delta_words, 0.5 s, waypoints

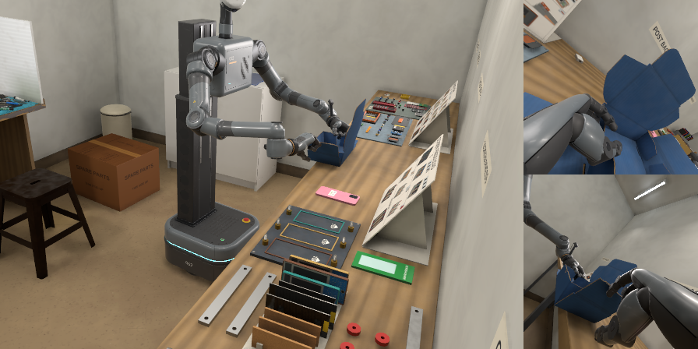R 250 667 1653, 58 69 43, 51 -72 47, 36, tips 17 11 124, 27 82 125, 6 44 75, -13 40 67. L 405 691 1926, -36 17 -92, -93 -16 33, 7, tips 18 -29 123, 25 -62 124, 6 -44 74, -13 -40 66. Base. Camera 1574, 3 43 90, 100 -7 0

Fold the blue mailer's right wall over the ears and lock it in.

R right 25 up 11 away 38 ccw 4 tipleft 1 close 1t500501500i500497500m500500501r500500500 L right 2 down 15 away 2 tipaway 1 tipleft 2 open 1t499500500i500497500m500500495r500499495 B500500500
